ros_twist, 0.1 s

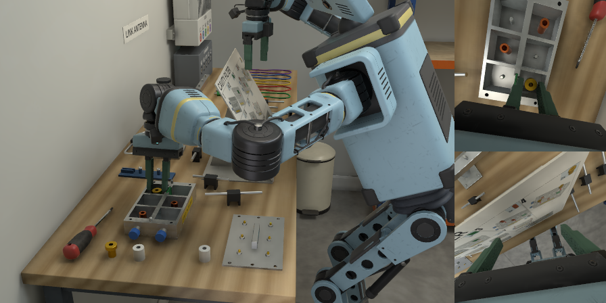R 379 52 1134, 0 0 -100, 0 -100 0, 110. L 442 517 927, -6 24 -97, 96 28 1, 26. Base. Camera -149 1353 1468, 40 -82 -41, -90 -43 -1

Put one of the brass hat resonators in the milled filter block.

right_twist: {linear: {x: 0.000, y: 0.000, z: 0.000}, angular: {x: 0.00, y: 0.00, z: 0.00}}
right_gripper: {position: 0.110}
left_twist: {linear: {x: -0.007, y: 0.088, z: 0.149}, angular: {x: -0.07, y: -0.07, z: 0.26}}
left_gripper: {position: 0.026}
cmd_vel: {linear: {x: 0.000, y: 0.000}, angular: {z: 0.00}}
